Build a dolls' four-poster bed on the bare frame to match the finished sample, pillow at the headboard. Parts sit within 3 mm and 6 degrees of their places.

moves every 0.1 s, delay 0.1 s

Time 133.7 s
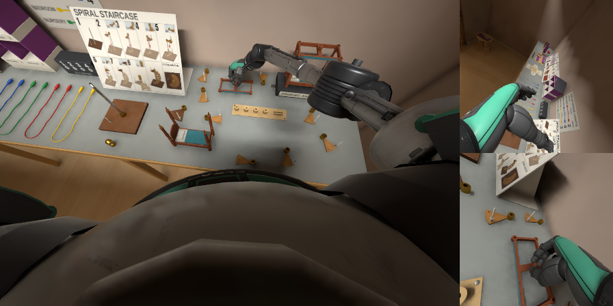C568 R507641396500600500428500570005t516539623i521560624m504558624r490540566l478539560e559562310 L385480323488545589593473526096t515512623i521394624m504394625r487393622l472396602e387486215 E492568

R500445499
R499443498
R496442495
R493445490
R485456478e518480500
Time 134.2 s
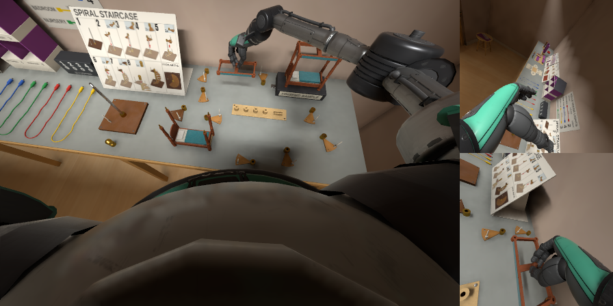C568 R507614395500600500429500571005t516539623i521560624m504558624r490540566l478539560e574551312 L385480323488545589593473526096t515512623i521394624m504394625r487393622l472396602e387486215 E492568

R478468466
R472481457
R470490453
R468495452
R469497452
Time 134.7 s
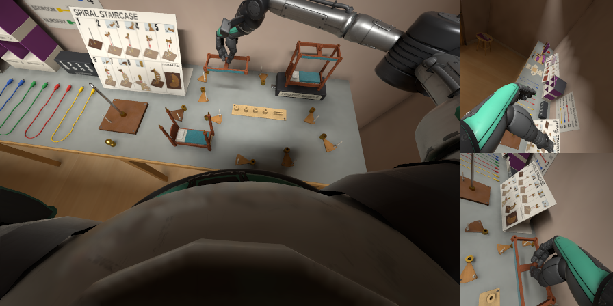C568 R496599377500600500429500570005t516539623i521560624m504558624r490540566l478539560e582545311 L385480323488545589593473526096t515512623i521394624m504394625r487393622l472396602e387486215 E492568

R468497452500500500500e496500502
R468496452
R469495453
R469496452
R469497452
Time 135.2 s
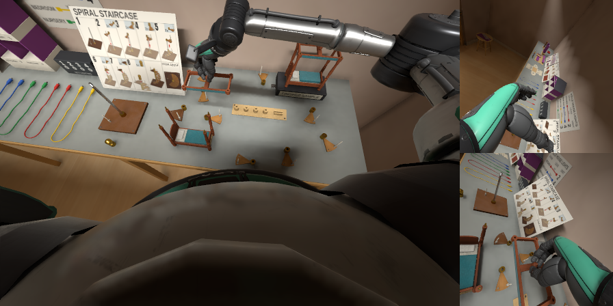C568 R479597352500600501429500571005t516539623i521560624m504558624r490540566l478539560e580546312 L385479323488545589593473526096t515512623i521394624m504394625r487393622l472396602e387486215 E492568

R469497453
R470498455500501500500e475504505
R473501458e474504504
R481508470e481506502
R490514484
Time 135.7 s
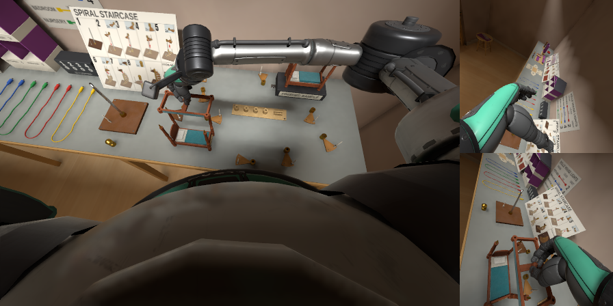C568 R464596328500600501430499571005t516539623i521560624m504558624r490540566l478539560e568549315 L385480323488545589593473526096t515512623i521394624m504394625r487393622l472396602e387486215 E492568

R497511494
hold
hold
hold
R501504498501499502500
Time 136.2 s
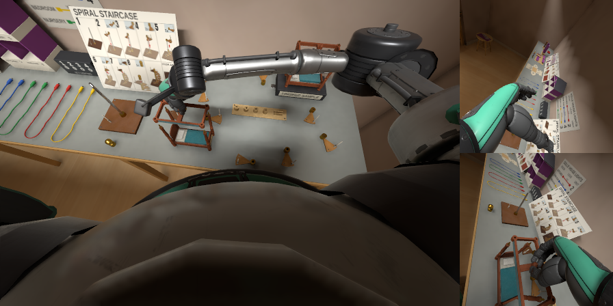C568 R461600324500600500430500571005t516539623i521560624m504558624r490540566l478539560e565551314 L385479323488545589593473526096t515512623i521394624m504394625r487393622l472396602e387486215 E492568

R502508497502498503500
R502509497501498502500
R501508499
R500507500
R500505500
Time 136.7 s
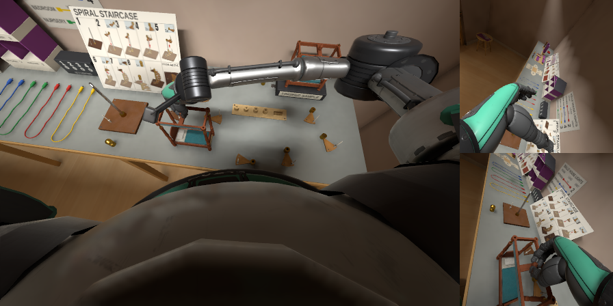C568 R462603323497600502428497570005t516539623i521560624m504558624r490540566l478539560e567554313 L385479323488545589593473526096t515512623i521394624m504394625r487393622l472396602e387486215 E492568

R500504500
R500504500
R500503500
hold
hold
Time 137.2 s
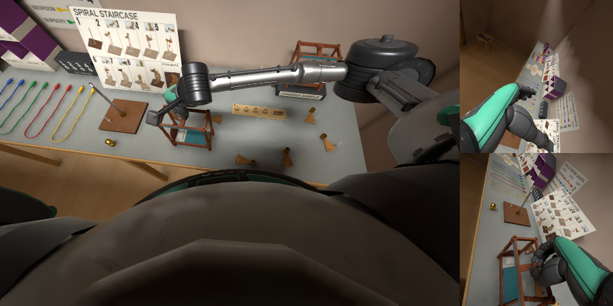C568 R462606323497600502428497570005t516539623i521560624m504558624r490540566l478539560e567555313 L385479323488545589593473526096t515512623i521394624m504394625r487393622l472396602e387486215 E492568

hold
R500502500
R501504500501500500500
R501506499
R500505499
R500503500
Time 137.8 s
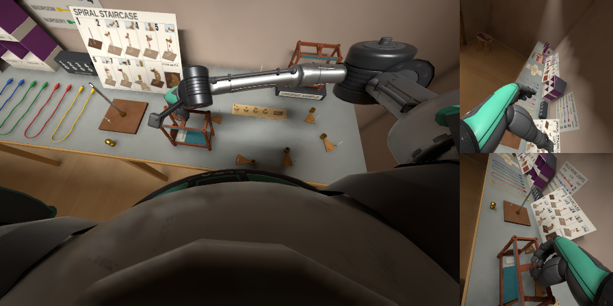C568 R462607323497600502428496570005t516539623i521560624m504558624r490540566l478539560e567556313 L385479323488545589593473526096t515512623i521394624m504394625r487393622l472396602e387486215 E492568

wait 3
Rt500502499i500498499m500499499
Rt500499500i500499500m500499500
Ri500501500m500501500
Rt500499500i500502500m500502500
Rt500498500i500503500m500503500
Rt500497500i500503500m500504500
Rt500492501i500506501m501506501
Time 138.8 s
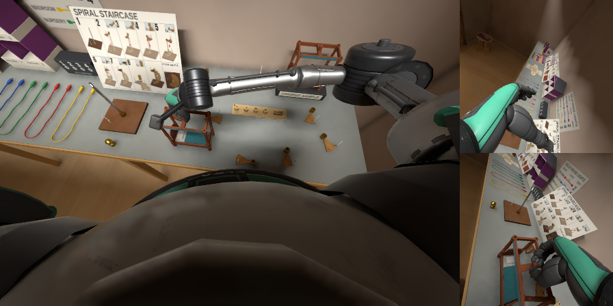C568 R462608323497600503428496570009t516537623i522562624m504560624r490540566l478539560e567556312 L385479323488545589593473526096t515512623i521394624m504394625r487393622l472396602e387486215 E492568

Rt500492501i501505501m501506501
Rt499493501i502503501m502505501
hold
Rt500497500
hold
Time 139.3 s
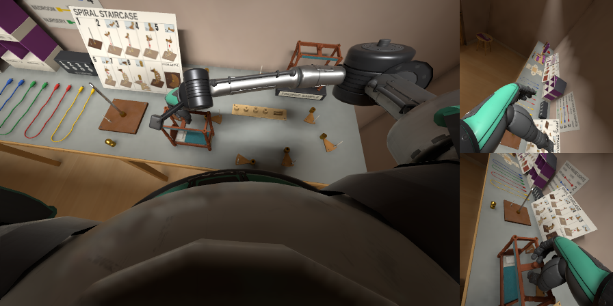C568 R462608323497600503428496570025t515527624i524568625m506567625r490540566l478539560e567556312 L385479323488545589593473526096t515512623i521394624m504394625r487393622l472396602e387486215 E492568

R500494500t500499500
R500484499
R505472496503500503500
R512462490506500507500e521488500
R518456485509500511500e529489496
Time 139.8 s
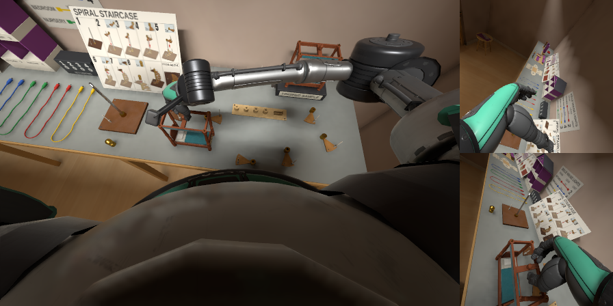C568 R463600322494600505429492570027t515526624i524567626m506568625r490540566l478539560e568554313 L385480323488545589593473526096t515512623i521394624m504394625r487393622l472396602e387486215 E492568

R520453483510500512500e531489494
R519458484509500511500e527491493
R514468488507500508500
R508481492504500505500
R503491497
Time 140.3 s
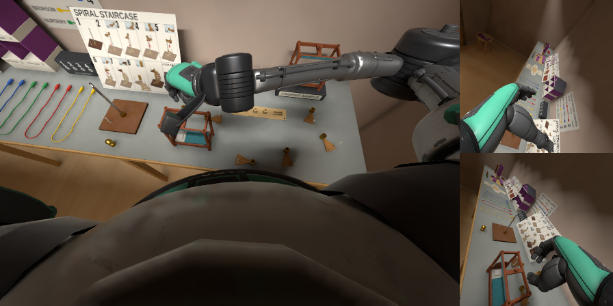C568 R471580315476595520432469567026t515526624i524567626m506568625r490540566l478539560e582549310 L385480323488545589593473526096t515512623i521394624m504394625r487393622l472396602e387486215 E492568

hold
hold
hold
hold
hold
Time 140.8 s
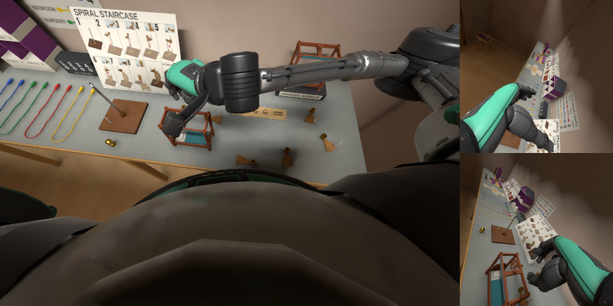C568 R471578315475595521433468567026t515526624i524567626m506568625r490540566l478539560e584549310 L385480323488545589593473526096t515512623i521394624m504394625r487393622l472396602e387486215 E492568

hold
hold
hold
hold
hold
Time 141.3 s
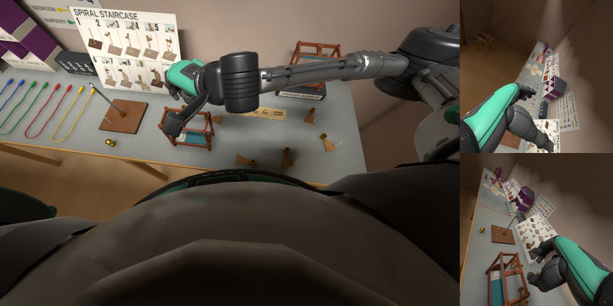C568 R471578315475595521433468567026t515526624i524567626m506568625r490540566l478539560e584549310 L385480323488545589593473526096t515512623i521394624m504394625r487393622l472396602e387486215 E492568

done
